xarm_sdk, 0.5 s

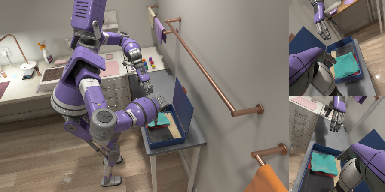R 374 -255 922, -6 0 -100, 34 94 -2, 96, tips 15 -12 123, 21 105 125, 4 106 126, -13 107 122. L 338 13 917, 0 0 -100, -34 94 0, 96, tips 15 12 123, 21 -105 124, 4 -106 125, -12 -107 122. Base. Camera 218 -1031 1757, 9 75 -65, 98 -17 -6
right.set_servo_cartesian([373.6, -255.2, 922.0, -178.9, -3.0, 159.9])
right.set_gripper_position(850)
right.move_thumb(15.4, -11.8, 123.1)
right.move_index(21.1, 104.5, 124.6)
right.move_middle(3.7, 106.3, 125.6)
right.move_ring(-12.6, 106.6, 122.0)
left.set_servo_cartesian([338.4, 13.4, 916.6, 179.8, -0.1, -160.0])
left.set_gripper_position(850)
left.move_thumb(15.0, 12.0, 123.0)
left.move_index(21.3, -105.5, 124.0)
left.move_middle(3.7, -106.1, 125.5)
left.move_ring(-12.4, -106.8, 122.0)
base.move(0.0, 0.0, 0.0)

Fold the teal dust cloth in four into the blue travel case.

right.set_servo_cartesian([372.3, -255.2, 922.6, -179.0, -2.9, 159.9])
right.move_thumb(15.3, -12.1, 123.4)
right.move_index(21.0, 105.4, 124.6)
right.move_middle(3.7, 106.5, 125.6)
right.move_ring(-12.5, 106.1, 122.0)
left.set_servo_cartesian([337.6, 13.6, 917.5, 179.9, 0.0, -160.0])
left.move_thumb(15.0, 12.2, 122.9)
left.move_index(21.2, -105.1, 123.8)
left.move_middle(3.8, -105.9, 124.7)
base.move(-91.5, 1.0, 0.0)
